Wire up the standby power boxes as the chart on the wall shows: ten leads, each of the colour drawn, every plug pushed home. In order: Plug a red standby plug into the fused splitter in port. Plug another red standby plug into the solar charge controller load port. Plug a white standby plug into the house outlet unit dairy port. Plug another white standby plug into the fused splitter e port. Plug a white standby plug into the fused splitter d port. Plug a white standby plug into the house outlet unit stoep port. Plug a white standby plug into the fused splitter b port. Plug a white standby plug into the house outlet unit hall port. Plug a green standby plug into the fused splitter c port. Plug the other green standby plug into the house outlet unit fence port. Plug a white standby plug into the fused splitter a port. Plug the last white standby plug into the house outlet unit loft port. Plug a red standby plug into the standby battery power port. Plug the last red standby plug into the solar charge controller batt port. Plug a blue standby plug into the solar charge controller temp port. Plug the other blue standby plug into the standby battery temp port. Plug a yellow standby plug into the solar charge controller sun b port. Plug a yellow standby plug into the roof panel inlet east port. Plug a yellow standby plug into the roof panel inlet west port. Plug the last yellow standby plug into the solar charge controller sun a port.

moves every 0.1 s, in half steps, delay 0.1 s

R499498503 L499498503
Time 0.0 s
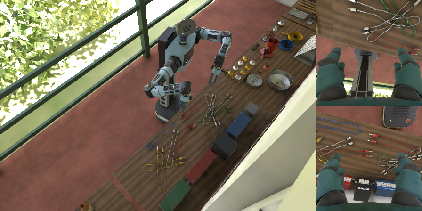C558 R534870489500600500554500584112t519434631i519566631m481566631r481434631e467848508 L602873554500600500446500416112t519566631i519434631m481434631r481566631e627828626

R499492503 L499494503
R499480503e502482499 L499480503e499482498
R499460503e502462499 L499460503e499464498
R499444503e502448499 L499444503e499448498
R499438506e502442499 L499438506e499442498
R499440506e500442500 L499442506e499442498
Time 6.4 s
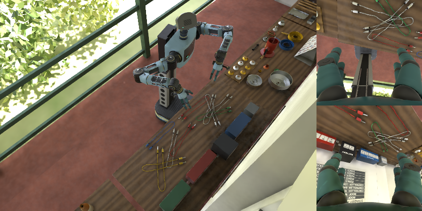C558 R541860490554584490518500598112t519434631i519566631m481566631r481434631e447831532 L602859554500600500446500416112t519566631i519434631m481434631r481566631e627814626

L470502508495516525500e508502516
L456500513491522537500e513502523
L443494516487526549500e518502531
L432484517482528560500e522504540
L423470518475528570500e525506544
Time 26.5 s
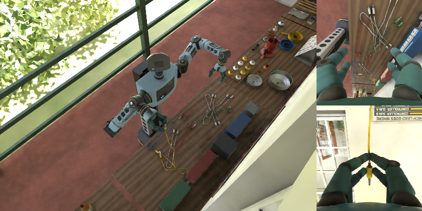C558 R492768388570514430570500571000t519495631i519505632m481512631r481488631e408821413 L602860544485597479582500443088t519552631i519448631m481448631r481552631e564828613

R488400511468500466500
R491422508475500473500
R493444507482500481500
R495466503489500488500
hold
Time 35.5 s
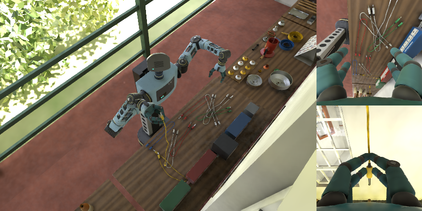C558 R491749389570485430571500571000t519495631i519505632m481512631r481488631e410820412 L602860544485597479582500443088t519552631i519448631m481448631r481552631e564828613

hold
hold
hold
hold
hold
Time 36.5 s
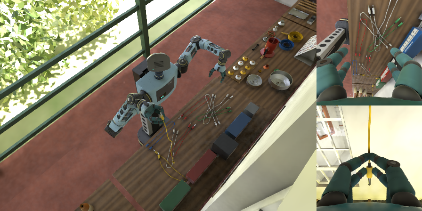C558 R491749389570485430571500571000t519495631i519505632m481512631r481488631e410820412 L602860544485597479582500443088t519552631i519448631m481448631r481552631e564828613

hold
hold
hold
hold
hold
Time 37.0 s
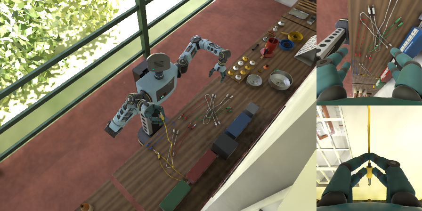C558 R491749389570485430571500571000t519495631i519505632m481512631r481488631e410820412 L602860544485597479582500443088t519552631i519448631m481448631r481552631e564828613

hold
hold
hold
hold
hold
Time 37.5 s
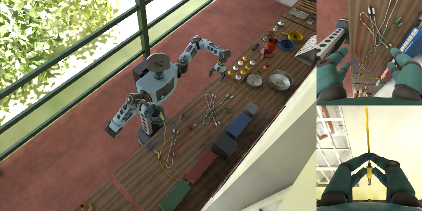C558 R491749389570485430571500571000t519495631i519505632m481512631r481488631e410820412 L602860544485597479582500443088t519552631i519448631m481448631r481552631e564828613

hold
hold
hold
hold
hold
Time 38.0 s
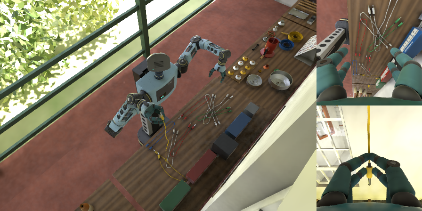C558 R491749389570485430571500571000t519495631i519505632m481512631r481488631e410820412 L602860544485597479582500443088t519552631i519448631m481448631r481552631e564828613

hold
hold
hold
hold
hold
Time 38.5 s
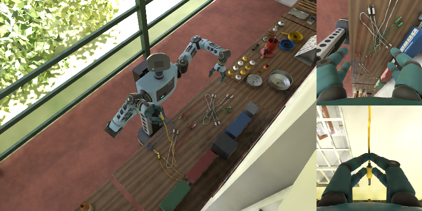C558 R491749389570485430571500571000t519495631i519505632m481512631r481488631e410820412 L602860544485597479582500443088t519552631i519448631m481448631r481552631e564828613

hold
hold
hold
hold
hold
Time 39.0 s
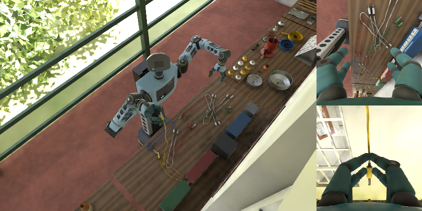C558 R491749389570485430571500571000t519495631i519505632m481512631r481488631e410820412 L602860544485597479582500443088t519552631i519448631m481448631r481552631e564828613

hold
hold
hold
hold
hold
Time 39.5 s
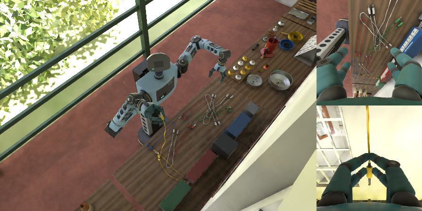C558 R491749389570485430571500571000t519495631i519505632m481512631r481488631e410820412 L602860544485597479582500443088t519552631i519448631m481448631r481552631e564828613

hold
hold
hold
hold
hold
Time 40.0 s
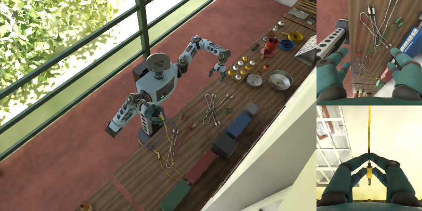C558 R491749389570485430571500571000t519495631i519505632m481512631r481488631e410820412 L602860544485597479582500443088t519552631i519448631m481448631r481552631e564828613

hold
hold
hold
hold
hold
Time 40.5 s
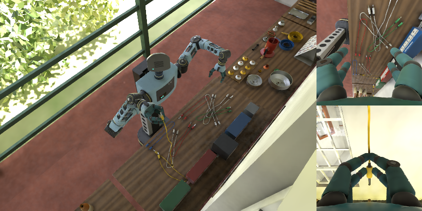C558 R491749389570485430571500571000t519495631i519505632m481512631r481488631e410820412 L602860544485597479582500443088t519552631i519448631m481448631r481552631e564828613

hold
hold
hold
hold
hold
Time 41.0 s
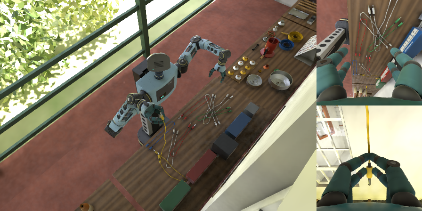C558 R491749389570485430571500571000t519495631i519505632m481512631r481488631e410820412 L602860544485597479582500443088t519552631i519448631m481448631r481552631e564828613

hold
hold
hold
hold
hold
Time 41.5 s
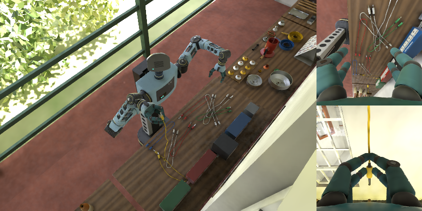C558 R491749389570485430571500571000t519495631i519505632m481512631r481488631e410820412 L602860544485597479582500443088t519552631i519448631m481448631r481552631e564828613

hold
hold
hold
hold
hold
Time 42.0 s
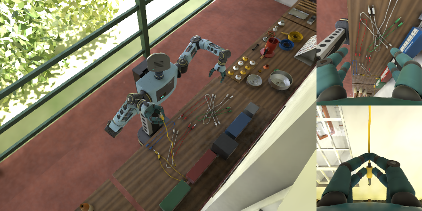C558 R491749389570485430571500571000t519495631i519505632m481512631r481488631e410820412 L602860544485597479582500443088t519552631i519448631m481448631r481552631e564828613

hold
hold
hold
hold
hold
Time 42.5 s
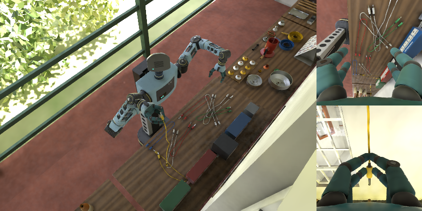C558 R491749389570485430571500571000t519495631i519505632m481512631r481488631e410820412 L602860544485597479582500443088t519552631i519448631m481448631r481552631e564828613

hold
hold
hold
hold
hold
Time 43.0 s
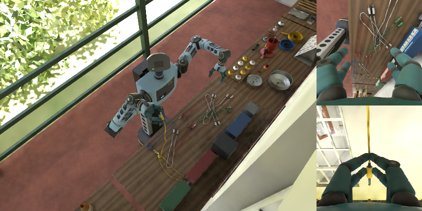C558 R491749389570485430571500571000t519495631i519505632m481512631r481488631e410820412 L602860544485597479582500443088t519552631i519448631m481448631r481552631e564828613

hold
hold
hold
hold
hold
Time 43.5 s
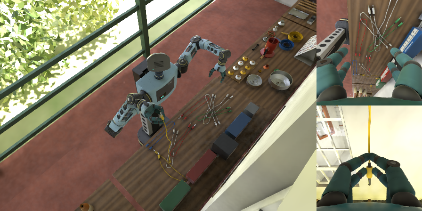C558 R491749389570485430571500571000t519495631i519505632m481512631r481488631e410820412 L602860544485597479582500443088t519552631i519448631m481448631r481552631e564828613

hold
hold
hold
hold
hold
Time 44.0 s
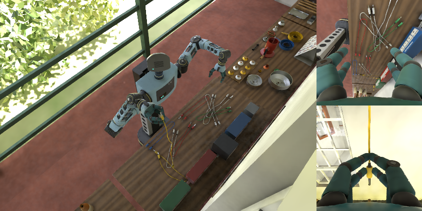C558 R491749389570485430571500571000t519495631i519505632m481512631r481488631e410820412 L602860544485597479582500443088t519552631i519448631m481448631r481552631e564828613

hold
hold
hold
hold
hold
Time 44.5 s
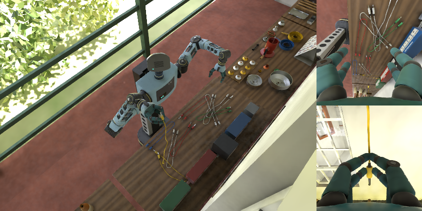C558 R491749389570485430571500571000t519495631i519505632m481512631r481488631e410820412 L602860544485597479582500443088t519552631i519448631m481448631r481552631e564828613

hold
hold
hold
hold
hold
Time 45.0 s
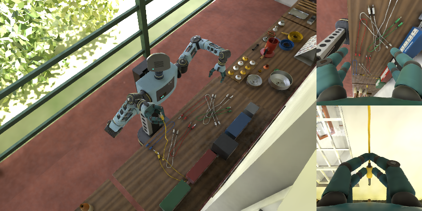C558 R491749389570485430571500571000t519495631i519505632m481512631r481488631e410820412 L602860544485597479582500443088t519552631i519448631m481448631r481552631e564828613

hold
hold
hold
hold
hold
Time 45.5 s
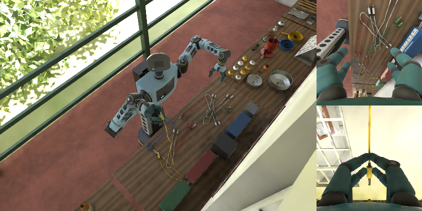C558 R491749389570485430571500571000t519495631i519505632m481512631r481488631e410820412 L602860544485597479582500443088t519552631i519448631m481448631r481552631e564828613

hold
hold
hold
hold
hold
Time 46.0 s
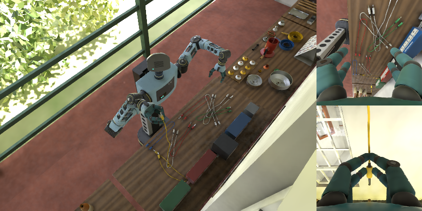C558 R491749389570485430571500571000t519495631i519505632m481512631r481488631e410820412 L602860544485597479582500443088t519552631i519448631m481448631r481552631e564828613

hold
hold
hold
hold
hold
